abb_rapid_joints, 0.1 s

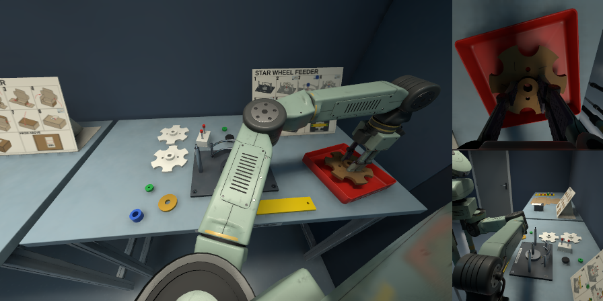R joints 39 108 89 71 73 96 -1, 368 -588 65, 0 -1 -100, -94 35 0, 36. Torso joints 607. Base. Head -25 43. Camera 231 -35 461, 66 -31 -69, -43 -90 0
MoveAbsJ [39.1,108.1,88.7,71.5,73.2,96.5,-1.1], vmax, fine, tool0;
g_MoveTo 36.1;
Set_torso [606.6];
Set_base [0.0,0.0,0.0];
Set_head [-25.2,43.4];

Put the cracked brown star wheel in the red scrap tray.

MoveAbsJ [38.8,106.4,89.8,72.7,74.3,94.5,-1.5], vmax, fine, tool0;
g_MoveTo 26.9;
